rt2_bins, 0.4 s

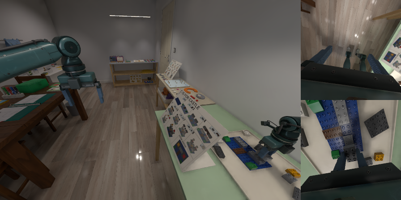R 303 -640 75, 0 -1 -100, -5 -100 1, 30. L 534 184 345, 0 0 -100, 0 -100 0, 110. Base. Camera 119 -17 570, 85 -16 -51, -19 -98 0

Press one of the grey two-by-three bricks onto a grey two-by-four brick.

0 132 130 118 128 128 126 255 128 128 128 128 128 128 0 128 128 128
